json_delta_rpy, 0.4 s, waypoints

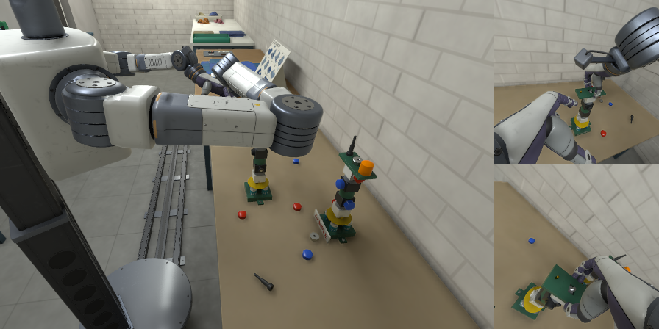R 513 -171 272, -5 -11 -99, 86 -51 1, 45, tips 15 15 124, 23 75 126, 6 75 125, -10 42 56, -22 42 51. L 453 -5 306, -36 -60 -72, -85 53 -1, 96, tips 15 12 123, 23 -101 126, 7 -106 126, -10 -41 66, -21 -39 59. Base. Camera -1 -696 669, 53 61 -59, 77 -64 3

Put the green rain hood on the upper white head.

{"right": {"position": {"x": 0.4, "y": 0.3, "z": -1.3}, "grip": 0.51, "thumb": {"thumb_x": 0.2, "thumb_y": -2.2, "thumb_z": -0.1}, "index": {"index_x": 0.4, "index_y": 3.1, "index_z": 0.0}, "middle": {"middle_x": -0.5, "middle_y": 2.3, "middle_z": 0.2}, "ring": {"ring_x": 0.0, "ring_y": -0.9, "ring_z": 0.0}, "little": {"little_x": 0.4, "little_y": 0.0, "little_z": -0.1}}, "left": {"position": {"x": 0.0, "y": 0.2, "z": 0.0}, "thumb": {"thumb_x": 0.1, "thumb_y": -0.2, "thumb_z": 0.2}, "index": {"index_x": 0.4, "index_y": -4.2, "index_z": -1.8}, "middle": {"middle_x": 0.1, "middle_y": -0.2, "middle_z": 0.0}, "ring": {"ring_x": 0.0, "ring_y": 0.0, "ring_z": 0.1}, "little": {"little_x": 0.7, "little_y": -0.1, "little_z": -0.5}}, "base": {"forward": 0.0, "left": 0.1, "turn_left": 0.0}}
